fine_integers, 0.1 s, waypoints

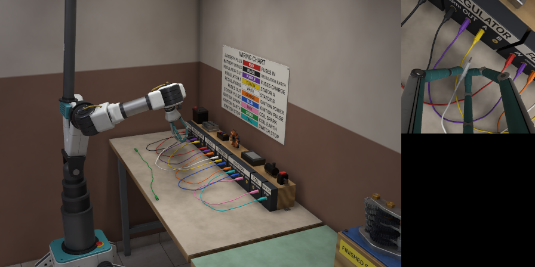R 607 -28 83, 35 0 -94, 1 -100 0, 5, tips 0 -19 198, 5 1 200, -2 2 199. Base. Camera -430 -2183 997, 44 83 -34, 88 -47 0
60730,-2835,8317,-30902,-146,-5640,479,0,-1856,19808,485,120,19986,-239,152,19862,0,0,0

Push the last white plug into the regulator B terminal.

64511,-5261,7476,-31053,1542,-5747,1934,0,-276,19355,-2015,-1167,18770,1898,-1118,18749,19,-6,1
